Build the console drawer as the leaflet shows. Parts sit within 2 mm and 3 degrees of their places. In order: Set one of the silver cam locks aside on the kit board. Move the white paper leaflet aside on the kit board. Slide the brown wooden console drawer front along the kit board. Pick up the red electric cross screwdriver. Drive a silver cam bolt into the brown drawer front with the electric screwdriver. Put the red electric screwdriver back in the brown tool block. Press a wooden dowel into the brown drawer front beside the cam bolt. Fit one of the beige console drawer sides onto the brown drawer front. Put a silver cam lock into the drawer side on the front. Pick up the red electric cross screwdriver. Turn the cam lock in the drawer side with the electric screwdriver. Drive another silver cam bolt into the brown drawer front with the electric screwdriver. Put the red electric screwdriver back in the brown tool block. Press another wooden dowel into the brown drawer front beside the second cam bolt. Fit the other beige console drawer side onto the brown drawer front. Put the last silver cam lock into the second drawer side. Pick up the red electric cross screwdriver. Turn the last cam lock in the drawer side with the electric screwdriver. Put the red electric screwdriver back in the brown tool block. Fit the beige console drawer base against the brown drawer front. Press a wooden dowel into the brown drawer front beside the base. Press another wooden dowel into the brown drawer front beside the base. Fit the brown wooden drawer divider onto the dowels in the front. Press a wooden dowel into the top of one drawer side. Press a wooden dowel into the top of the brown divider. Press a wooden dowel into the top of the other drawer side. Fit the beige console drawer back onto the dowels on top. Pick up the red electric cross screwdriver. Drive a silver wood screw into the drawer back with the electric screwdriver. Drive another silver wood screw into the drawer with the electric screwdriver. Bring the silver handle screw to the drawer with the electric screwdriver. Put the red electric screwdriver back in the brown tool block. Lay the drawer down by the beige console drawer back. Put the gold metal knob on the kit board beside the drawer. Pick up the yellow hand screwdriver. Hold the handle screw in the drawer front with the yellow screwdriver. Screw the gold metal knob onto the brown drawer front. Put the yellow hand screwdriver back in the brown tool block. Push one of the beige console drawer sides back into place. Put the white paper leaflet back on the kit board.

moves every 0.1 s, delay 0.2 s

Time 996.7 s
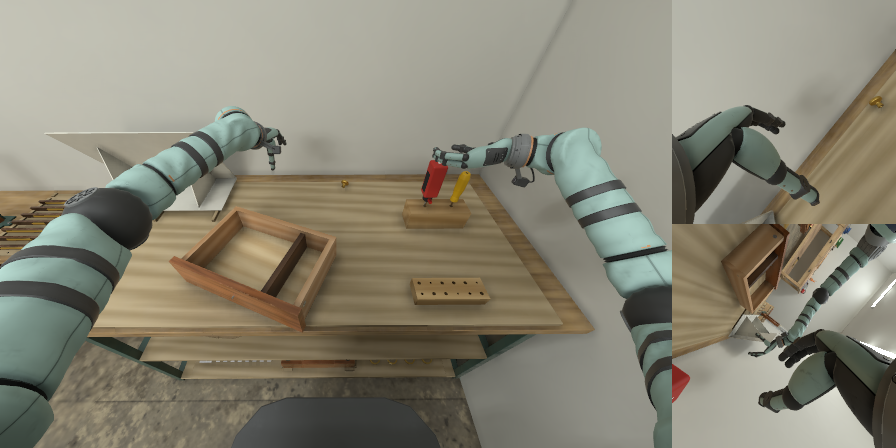C546 R561569375451521585413500450048t513509605i518569605m504569605e611580282 L453593413505595529483530406081t513510603i520411604m505411605e418557310 E500542

hold
B501500498
B505501487
B512502469
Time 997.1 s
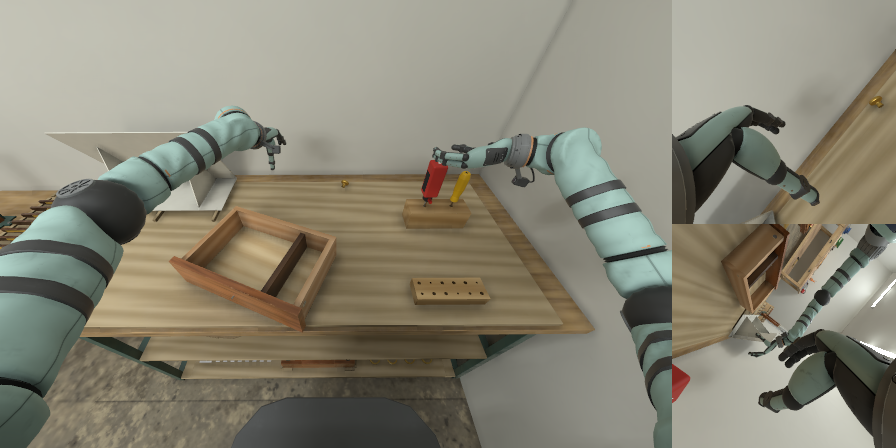C546 R561569375451521584413500450048t513509605i518569605m504569605e611580282 L453593413505596529483530406081t513510603i520411604m505411605e418557310 E500542

B519503453
L500501502 B524503444
B525503442
B522503446
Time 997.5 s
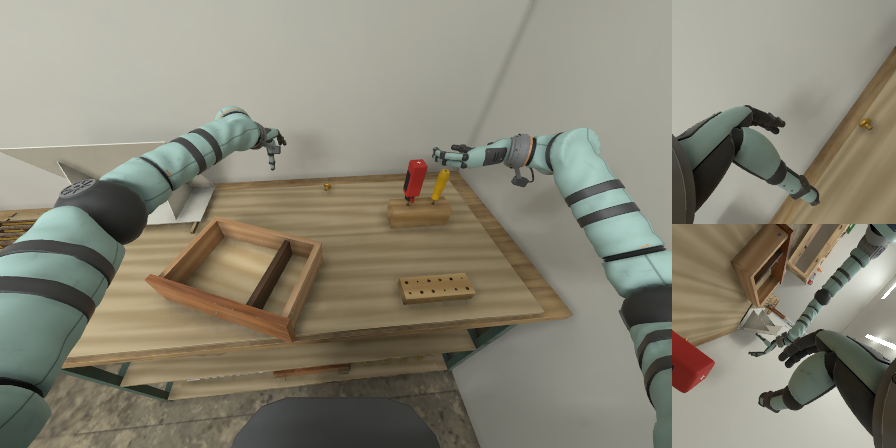C546 R561569376451521585413500450048t513509605i518569605m504569605e610580285 L453593414505595529482530406081t513510603i520411604m505411605e417557308 E500542

B517503458
B510502475
hold
hold
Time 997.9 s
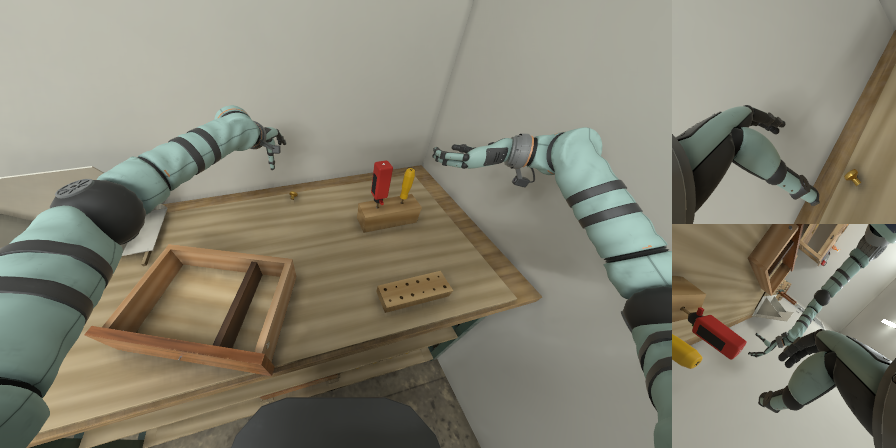C546 R561570374451522584413499450048t513509605i518569605m504569605e610580281 L453593412505596529483529406081t513510603i520411604m505411605e417557307 E500542

hold
hold
hold
hold
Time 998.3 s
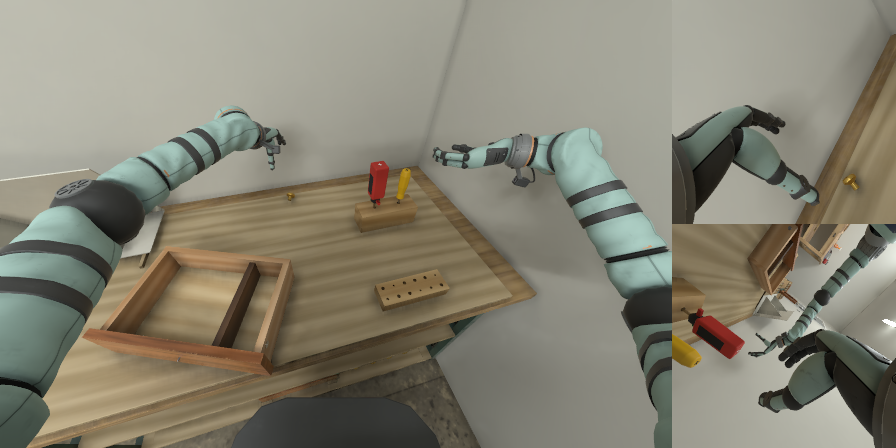C546 R561569375451521585413500450048t513509605i518569605m504569605e611580283 L453592413505595529483530406081t513510603i520411604m505411605e418557310 E500542

hold
hold
hold
hold
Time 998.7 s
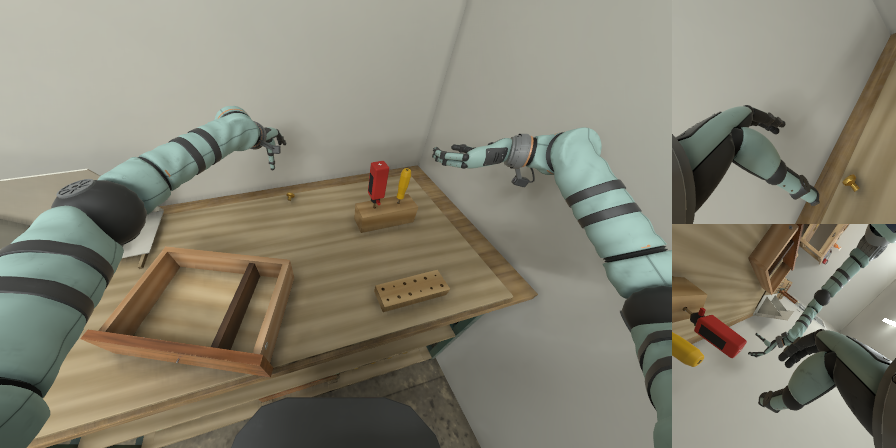C546 R561569375451521584413500450048t513509605i518569605m504569605e611580282 L453593413505596529482530406081t513510603i520411604m505411605e418557309 E500542

R499500499 L499501498
R499506500e492516505 L500507499e503515502
R499514500e489529508 L500514499e501528503
R499521500499500500500e490535508 L499522499499500500500e499535504
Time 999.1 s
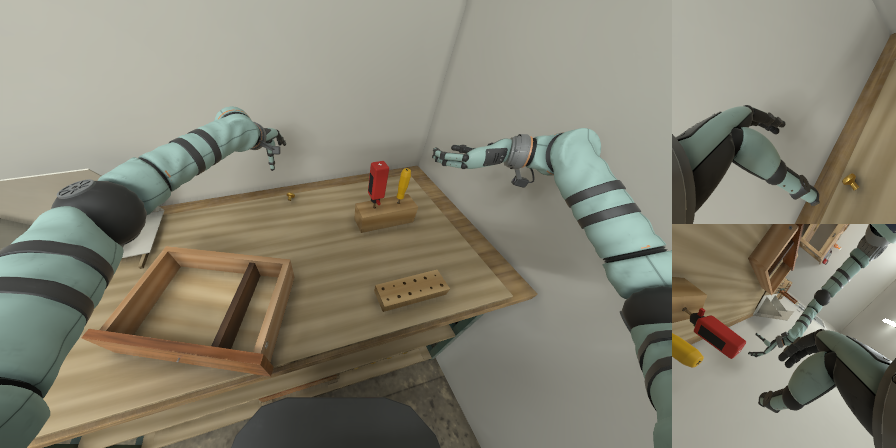C546 R561570375451521585413500450048t513509605i518569605m504569605e611580282 L453593413505595529482530406081t513510603i520411604m505411605e418557310 E500542

R499524500e491536507 L499526500e499536504
R498524500e494533506 L499525499e498534504
R499521499e496529505 L500521498e497532504
R499518498e497527505 L500518498e497530504
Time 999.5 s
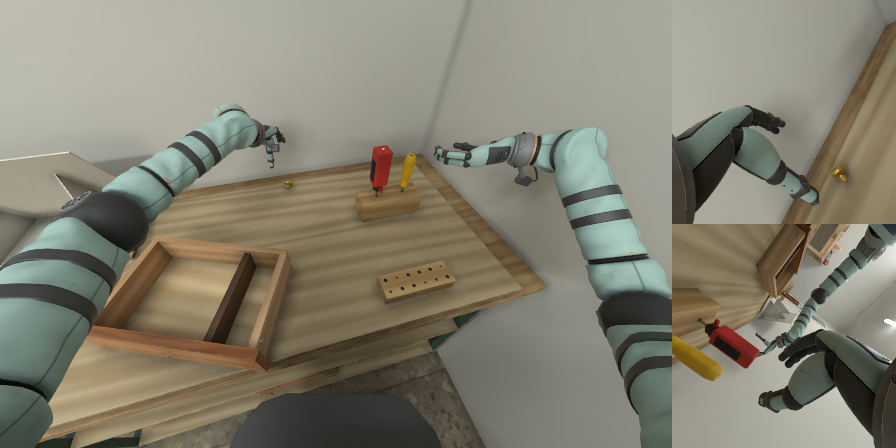C548 R561571371451522584413499450048t513509605i518569605m504569605e607587280 L453595408505596528482528406081t513510603i520411604m505411605e416564306 E500542

R499517498e498526505 L499516498e497528505
R499516498e499525505 L499516498e497528505
R500517499e499525505 L500517498e497529505
R500516499e500525506 L500517498e497529505
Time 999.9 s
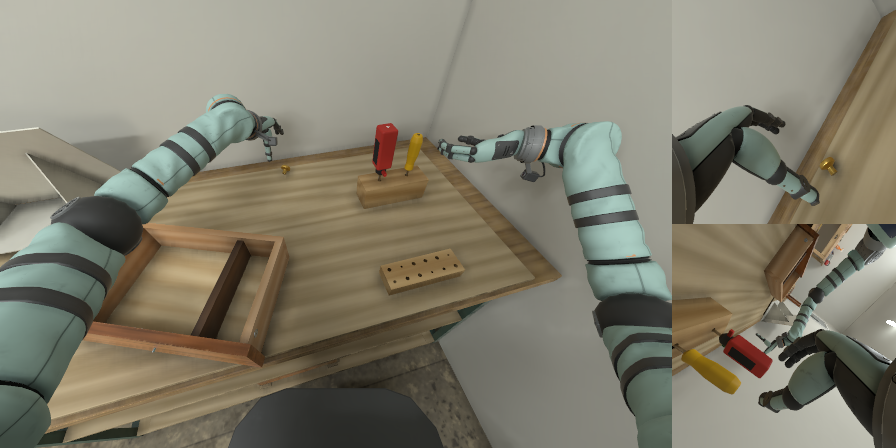C550 R561570366451522584413499450048t513509605i518569605m504569605e606588277 L453594404505596528482529406081t513510603i520411604m505411605e414565303 E500542

R499516498e500526506 L499516498e497530505
R499513498e500525507 L499512498e498530506
R499506497501500500500e501520507 L499505498501500500500e499526506
R499499497e500509505 L499498498e501514504
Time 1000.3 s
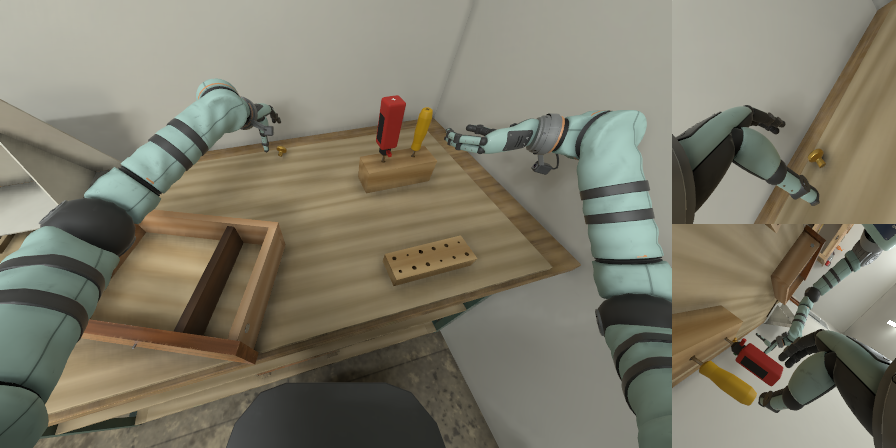C553 R561568360451522584413499450048t513509605i518569605m504569605e607588272 L453591398505596528482529406081t513510603i520411604m505411605e412567299 E500542

R499496497
L500497497
hold
hold
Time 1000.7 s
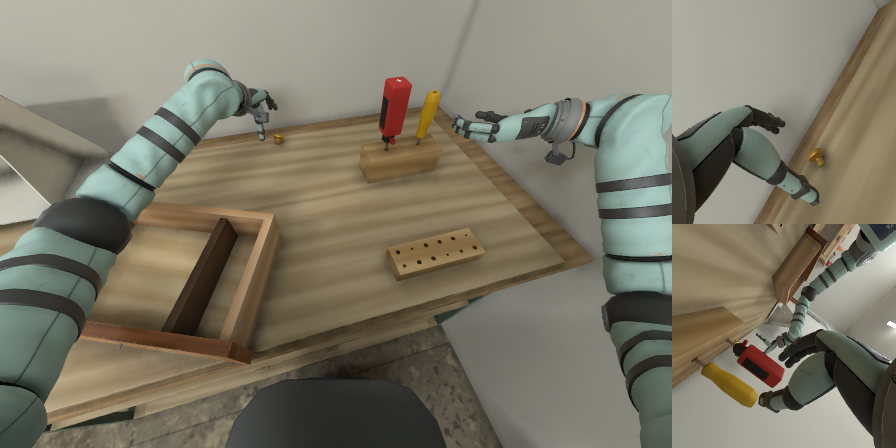C554 R561563357451521585413500450048t513509605i518569605m504569605e608589271 L453587395505595529482530406081t513510603i520411604m505411605e411570297 E500542

R499499501 L500500500
R499493499e495496503 L500493499e509502499
R500487498501500500500e492491502 L499486498501500500500e515501497
R500487498e492489501 L499487497e517500496
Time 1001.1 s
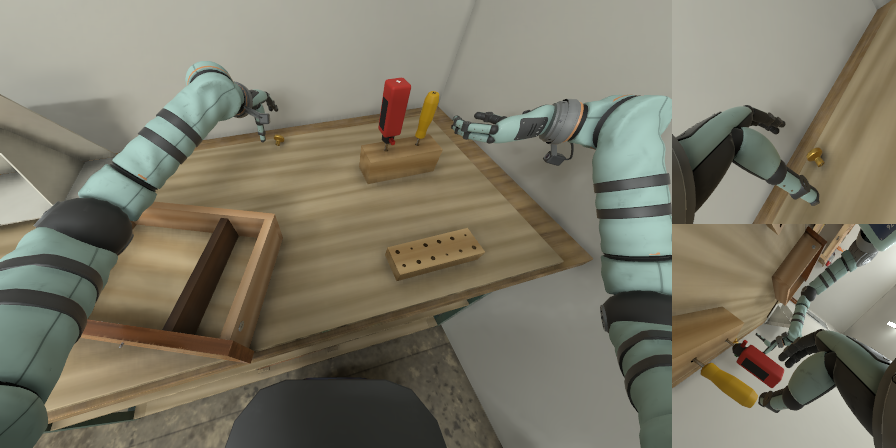C554 R561563357451522585413500450048t513509605i518569605m504569605e608589271 L454587395505596529482529406081t513510603i520411604m505411605e411570297 E500542

R499495498500500500500e494494501 L500496498500500500500e517504498
R499501500499500500500e496500502 L500503499e512506500
hold
hold
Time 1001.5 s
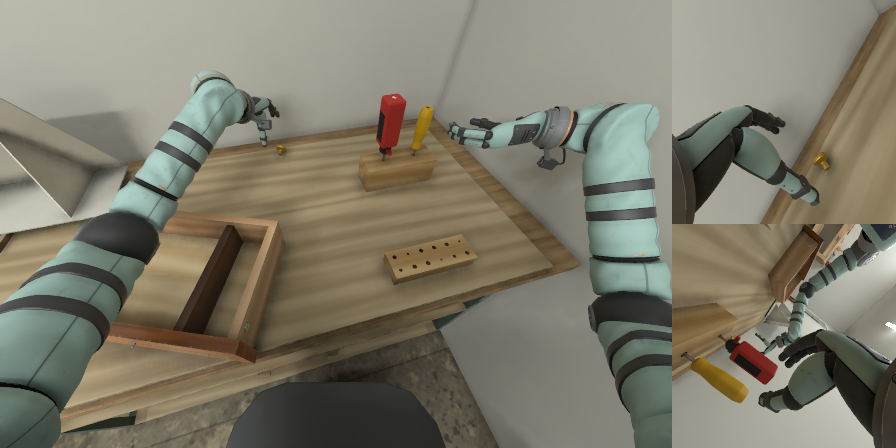C553 R561565360451521585414500450048t513509605i518569605m504569605e605591275 L454588398505595529482530406081t513510603i520411604m505411605e418577299 E500542

hold
R496505503 L499503502499500500500t500499501i500502501m500501500
R494513509 L500509506498501500500t500493501i500507501m500507500
R493516512501500500500 L501512508497501500500t500488501i500512501m500512500
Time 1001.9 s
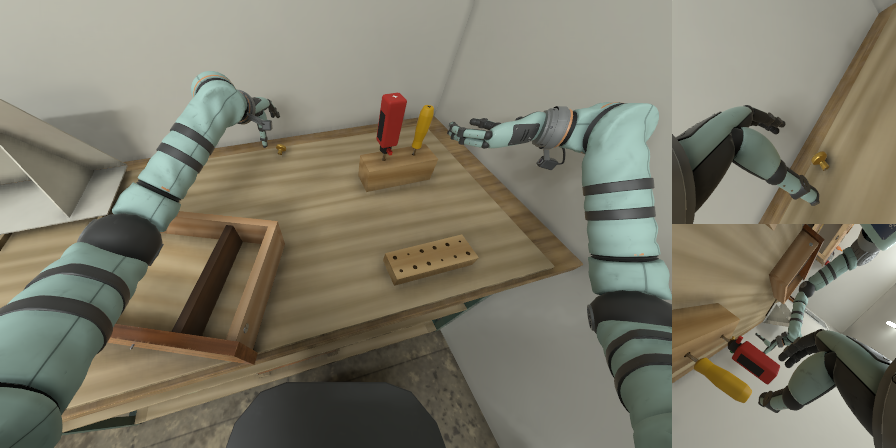C553 R560566361451521585413500450048t513509605i518569605m504569605e604591275 L453589398505596529482529406081t513510603i520412605m505411605e418576299 E500542

R492516513 L500513508497501500500t500488501i500512500m500512500
R492515512 L500512507498502501500i500510500m500512500
R492512512 L500511506498502501500t500494499i500510500m500512500
R492508511 L500511505498501500500t500496498i500504500m500507500
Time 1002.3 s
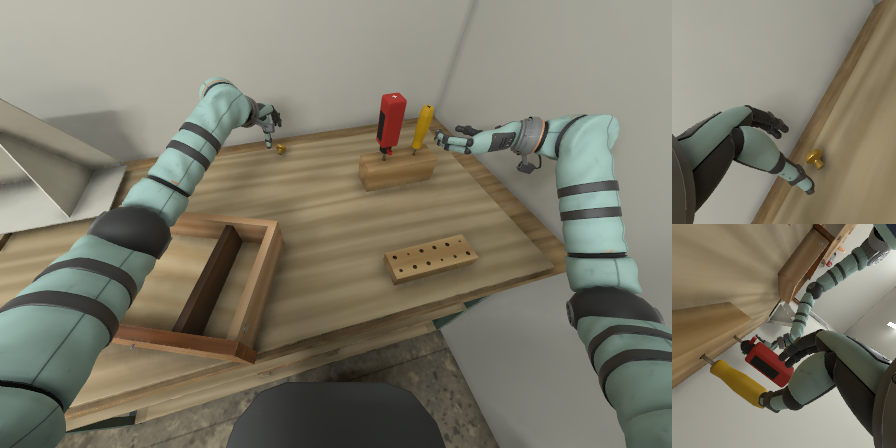C553 R558573366451521585414500450048t513509605i518569605m504569605e600593276 L454595402505597525480525405062t513499606i520424606m505423605e422574300 E500542

R492505511 L500510504t500492500i500504500m500505500
R491503512 L500509503t500498500
R492501511 L500509502500500500500t501485499i499509499m500509498
R495500506 L500508500t500497500i500503500m501502500
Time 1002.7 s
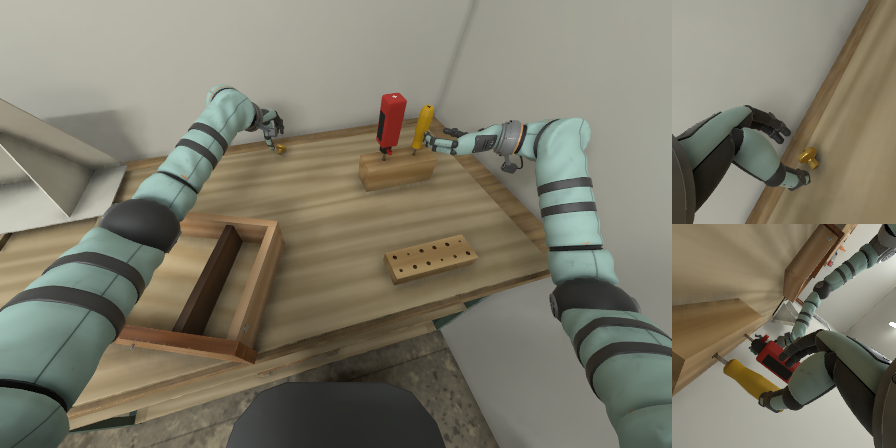C553 R554577373451520585414500450048t513509605i518569605m504569605e595593281 L454601405505597522479523405046t513491605i520432606m505433605e427572302 E500542

L500507499i500502500m500501500
L500503499t500502500i500498500m500497501
Lt500501500
Li500499500
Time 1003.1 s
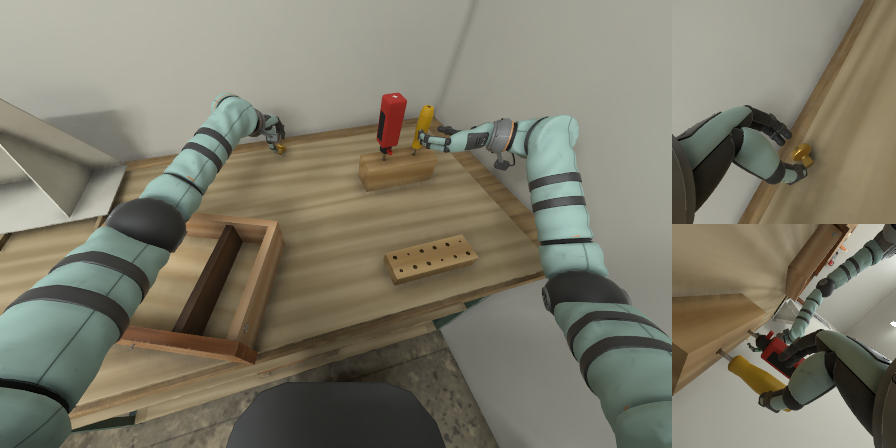C553 R553578375451521585414500450048t513509605i518569605m504569605e593592283 L454604406505597522479523405039t513487605i520436606m505436605e428572302 E500542

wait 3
L500498497
R500498499 L500498496
hold
hold
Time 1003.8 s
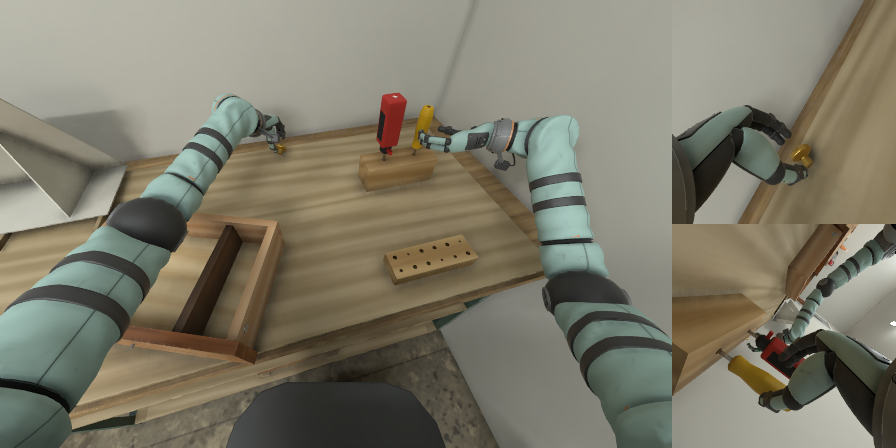C553 R553578375451521585413500450048t513509605i518569605m504569605e593592283 L455604406505597522479523405040t513487605i520434605m505435605e429572303 E500542

R499499499
hold
R498499502 L500501498
R495499508501500500500 L500504499
R492500512502500500500 L499507500499499500500
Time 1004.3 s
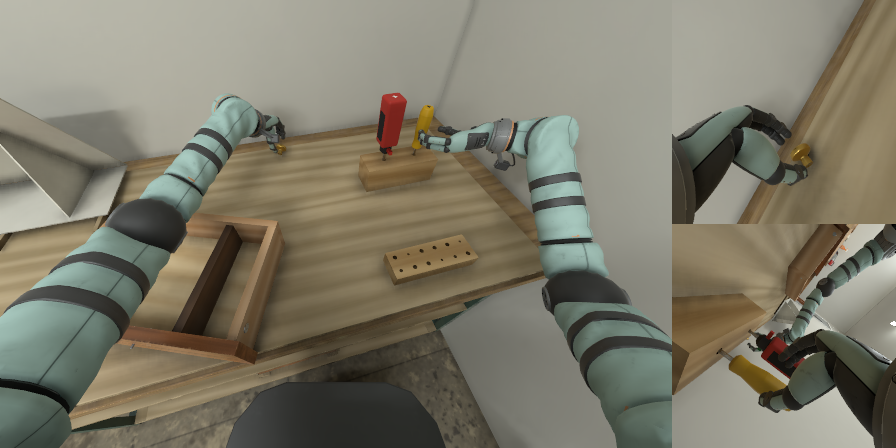C553 R553578375451521585413500450048t513509605i518569605m504569605e593592283 L454604406505597522479523405040t513487605i520434605m505435605e428572303 E500542

R491500513502500501500 L499508500
R491500512502500501500 L500507500500499501500
R491500512 L501507500
R492500512501500500500 L500505499500499500500
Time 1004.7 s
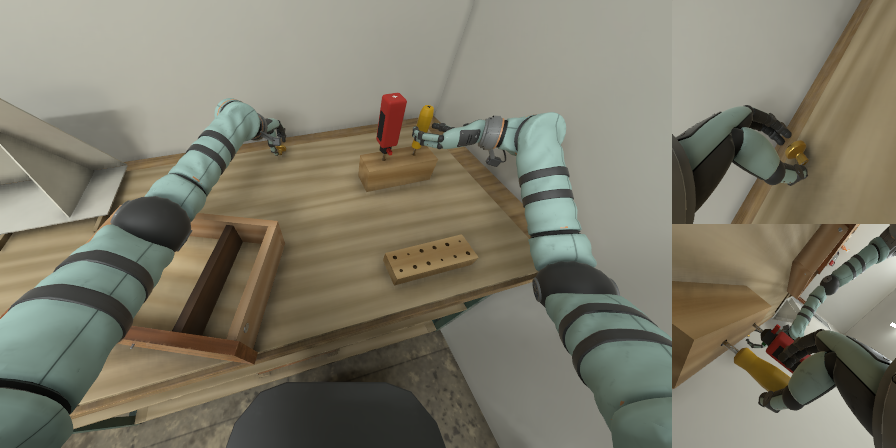C553 R550578380450518585414500450048t513509605i518569605m504569605e589590287 L454608406505598521480522405040t513487605i520434605m505435605e431572303 E500542

R493500511502500501500
R494500507
R497498502 L500498496
hold
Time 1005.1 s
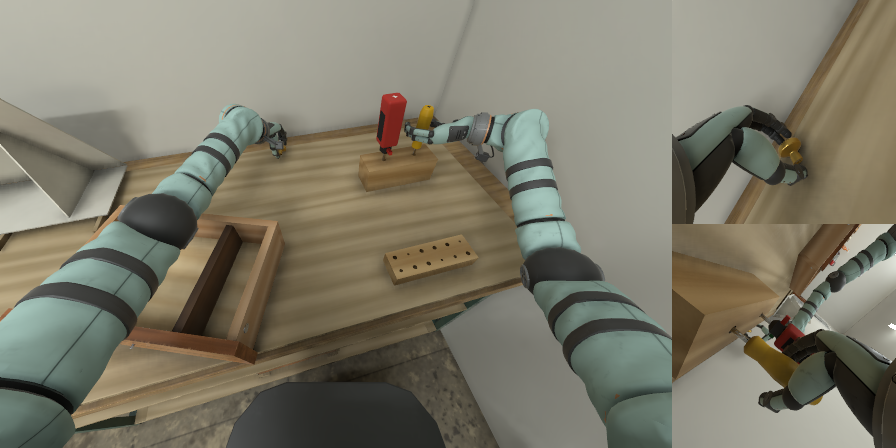C553 R547579386450516585414500449048t513509605i518569605m504569605e584587291 L455611407504598521481522404040t513487605i520434605m505435605e433571303 E500542

hold
hold
Rt500505500i500495500m500495500 L499498497t500494500i500506500m500506500
Lt500488500i500511500m500512500
Rt500505500i500495500m500495500 Lt500488500i500512500m500512500
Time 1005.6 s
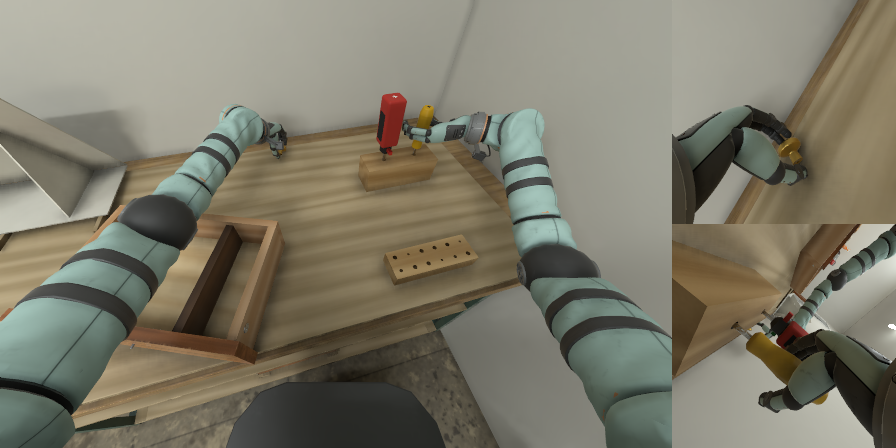C553 R546579387450515585414500449048t513509605i518569605m504569605e584587292 L455611407504598521481522404040t513487605i520435605m505435605e433571303 E500542

Rt500505500i500495500m500495500 Lt500494499i500503499m500503499
Ri500495500m500495500 Lt501489497i499504499m500504498
Rt500504500i500495500m500495500 Lt501482494i499507497m500507496
Rt500505500i500495500m500495500 Lt501482494m500508496
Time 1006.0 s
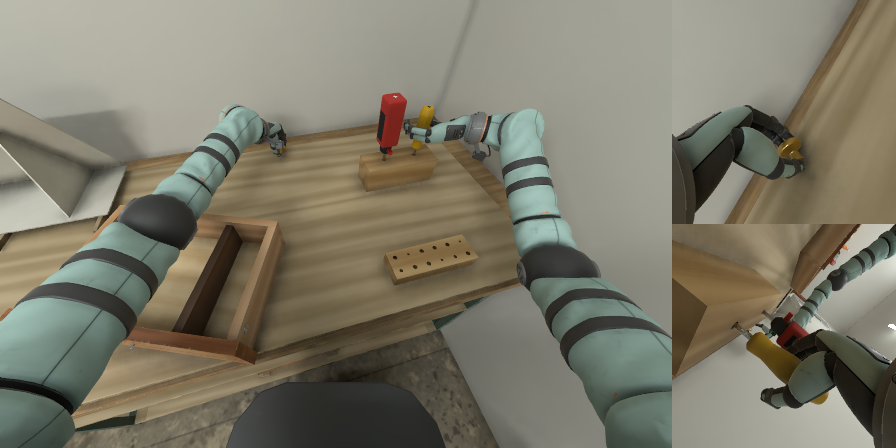C553 R547579387450515585414500449037t513514605i518563605m504564605e584587292 L455611407504598521481522404024t513480605i520443606m505443606e433571303 E500542

Rt500505500i500495500m500495500 Li499511497m500510496
Rt500505500i500495500m500495500
Rt500505500i500495500m500495500
Rt500505500i500495500m500495500 Lt502483495i499509498
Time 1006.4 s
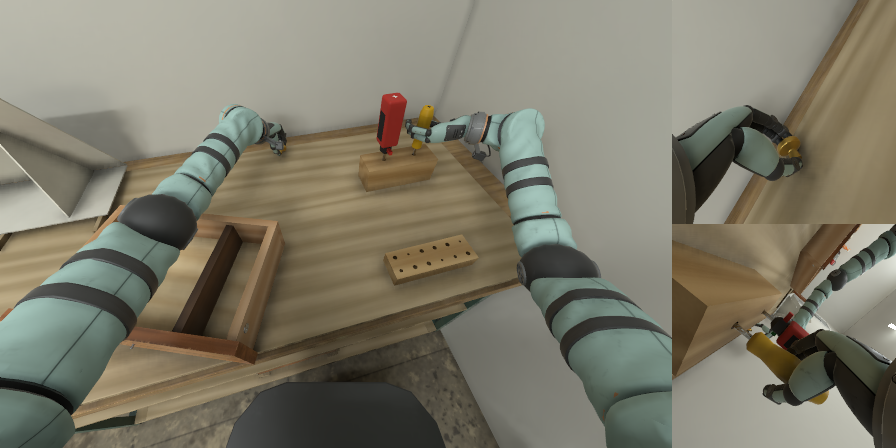C553 R547579387450515585414500449024t513520605i518556605m504557605e584587292 L455611407504598521481522404021t513477604i520443605m506443605e433571303 E500542

Rt500505500i500495500m500495500
Rt500505500i500495500m500495500
Rt499506500i500495500m500494500
Rt499506500i500495500m500494500
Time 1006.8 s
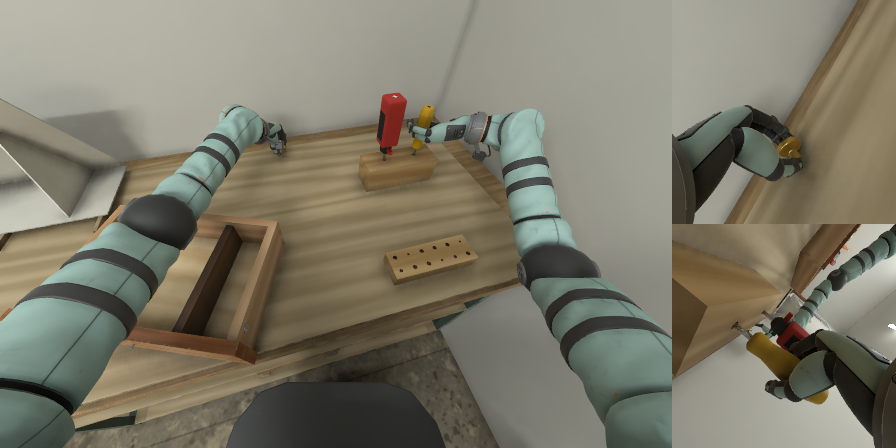C553 R547579387450515585414500449012t513526605i518551605m504551606e584587291 L455611407504598521481522404021t513477604i520444605m506444605e433571303 E500542

Rt500500499i500499500m500494500
Rt501505498i499495498m500499499
Rt501513496i499490496m500498498
Rt502520493i499487495m500497497
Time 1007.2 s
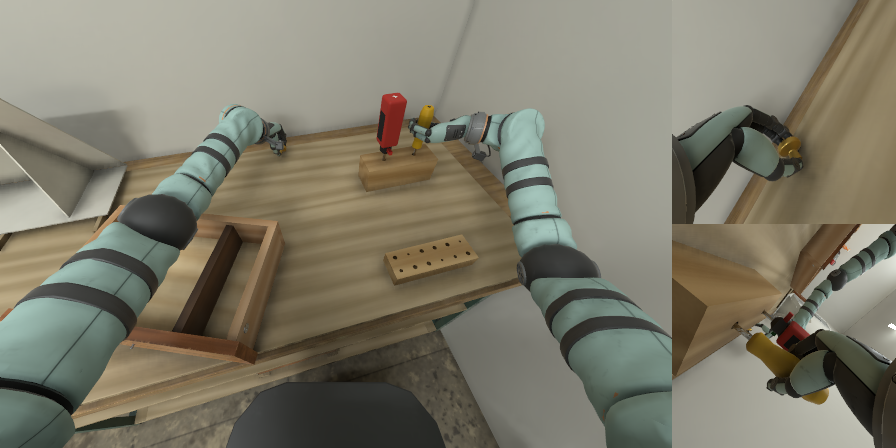C553 R547579387450515585414500449007t512527605i518550607m504545606e584587291 L455611407504598521481522404021t513477604i520444605m506444605e433571303 E500542

Rt502520493i499487495
Rt502517493
Rt501515494
hold
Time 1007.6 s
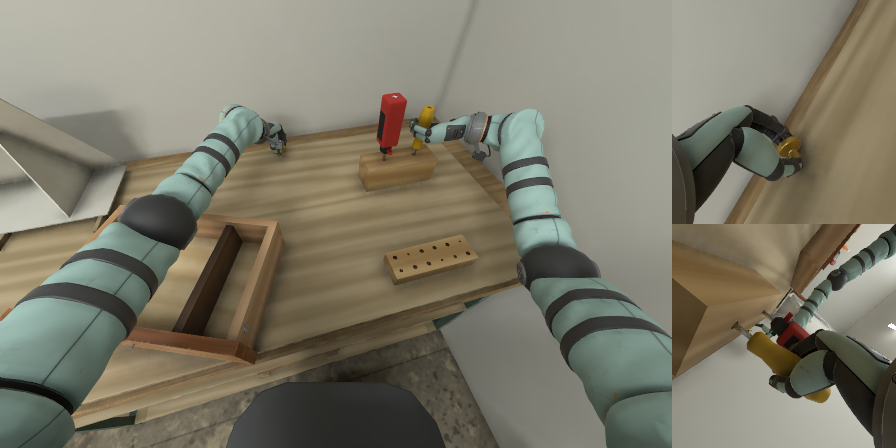C553 R547579387450515585414500449000t513533603i518547605m504541603e584587291 L455611407504598521481522404021t513477604i520444605m506444605e433571303 E500542

hold
hold
hold
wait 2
R500493498 L500492496
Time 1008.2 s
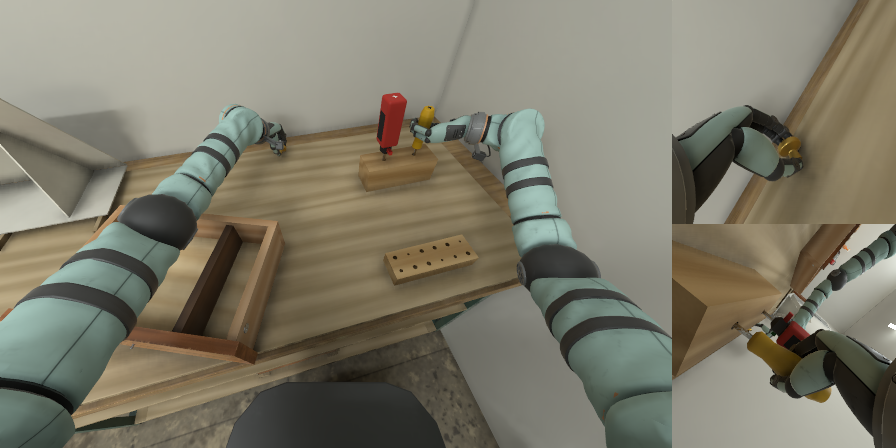C553 R547579387450515585414500449000t513533603i517547605m504541603e584587291 L455611407504598521481522404021t513477604i520444605m506444605e433571303 E500542

R500488498 L500486496
R499484499 L499483494
R499481499 L499482492
R499478498 L499481487
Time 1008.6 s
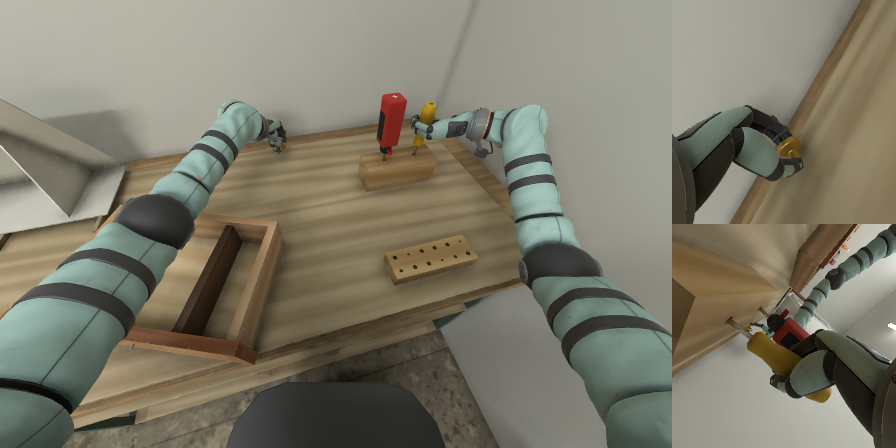C553 R547575387450515585414500449000t513533603i517547605m504541603e584585292 L455606407504598521481522404021t513477604i520444605m506444605e431571303 E500542

R499475498 L498479481
R499473498 L498478479
R500473498 L498477479
R500477498 L498480481
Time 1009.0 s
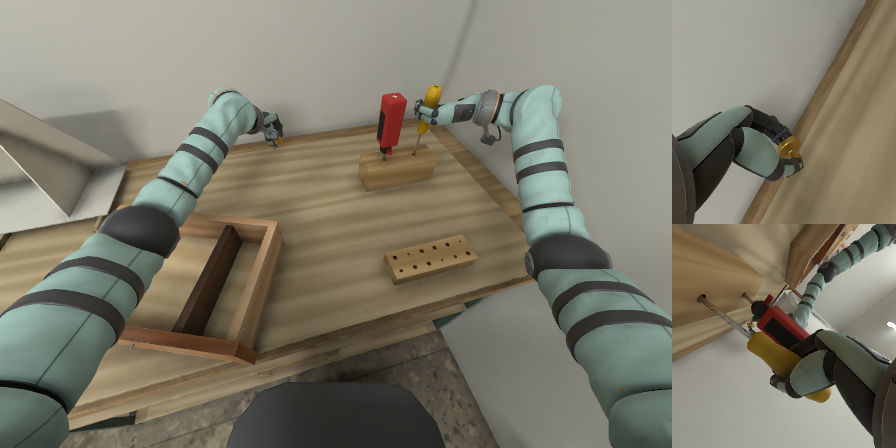C553 R546567387450516585414500449000t513533603i517547605m504541603e585582293 L454599401504598522481522404021t513477604i520444605m506444605e425575301 E500542

R500481499 L499483484
R500488499 L499490491
L500496496500500500500
L500498498
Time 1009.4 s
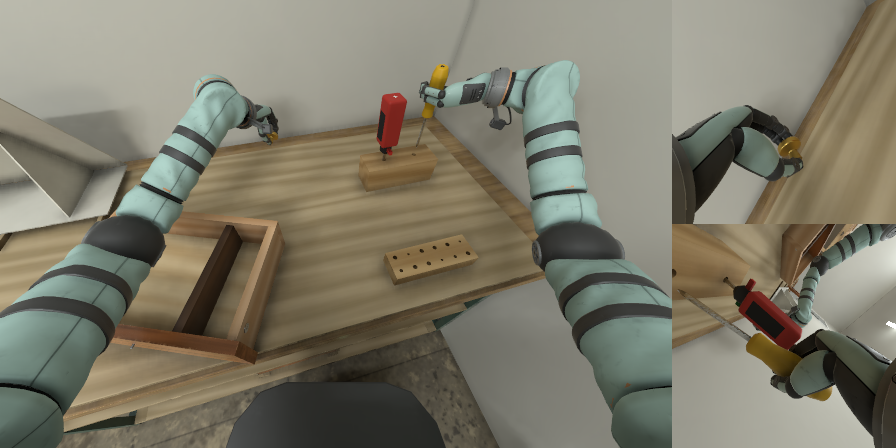C553 R547558387450516585414501449000t512534603i517546605m504541603e586577296 L454592394504598522481522404021t513477604i520444605m506444605e418577298 E500542

hold
Lm499508497
hold
L500498499
L500498500
Rt503513495i499487495
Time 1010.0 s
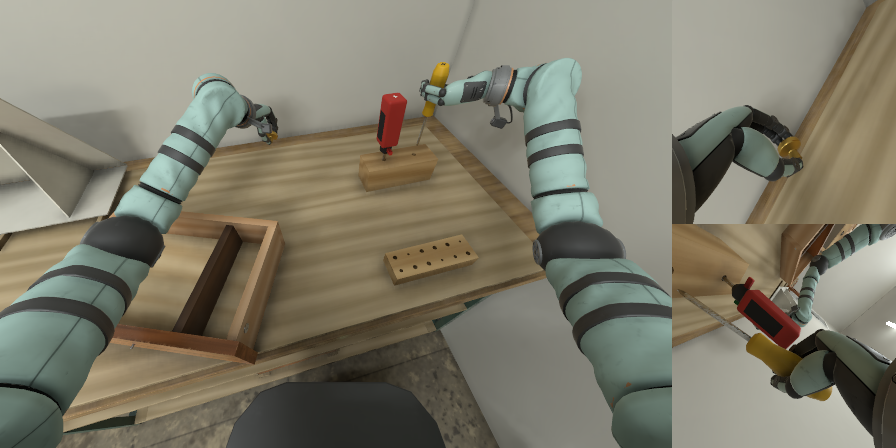C553 R547558387450515585414500449000t512534603i517546605m504541603e586577295 L454592394504598522481522404021t513477604i520444605m505444605e418577298 E500542

hold
hold
R504496486 L503486496502505501500
R508493474 L507473493504511503500
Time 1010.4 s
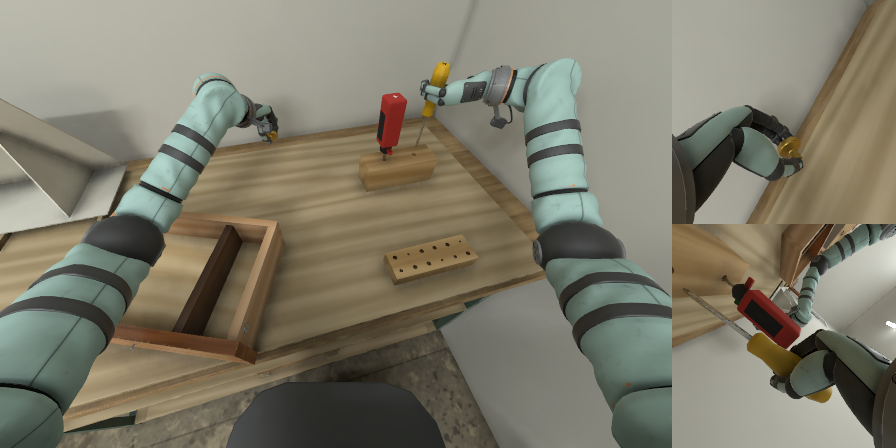C553 R547558387450515585414500449000t512533603i516546604m504541603e586577295 L454592395504598522481522404021t513477604i520444605m505444605e418577299 E500542

R511489469497502501500 L509464491505514504500
R510485471494504501500 L509461491505515504500
R504481485490506502500 L510461491505516504500
R498480500486508503500 L509464492505516504500
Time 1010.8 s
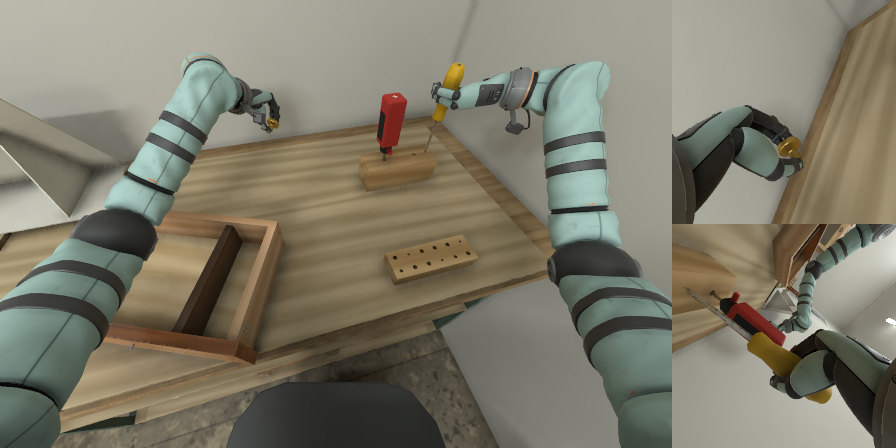C553 R550555377452518586412498452000t512533603i516546604m504541603e592582290 L457580393504596527464526410021t513477604i520444605m505444605e417574299 E500542

R494481507485509503500 L508469492505516504500
R493484508485510503500 L509474492506517504500
R494486504486510504500t501515495 L510479491506517504500
R494488500486510504500 L510483491505516504500
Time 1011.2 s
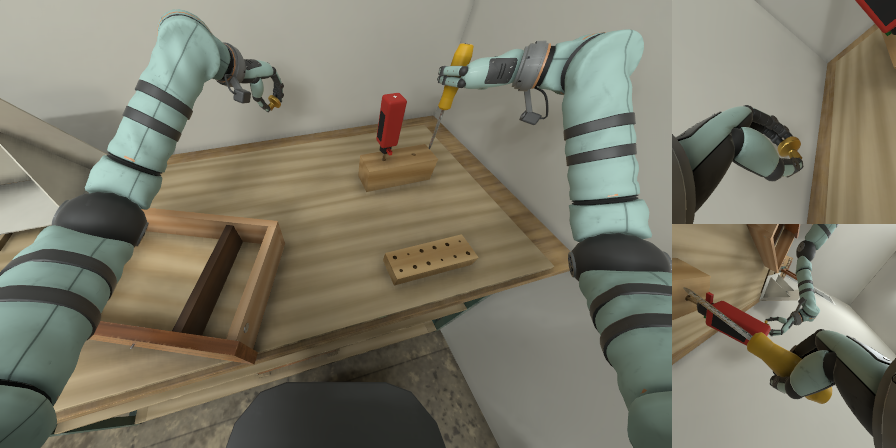C553 R550549377462534586407486465000t512533603i516546604m504541603e596577290 L461566390505594533442530424021t513477604i520444605m505444605e416568301 E500542

R494491497485510503500 L509488491505516504500
R494492496485511503500 L509493491505516504500
R493493495485511504500 L509497491505516504500
R493494494486510504500 L509500491505516504500
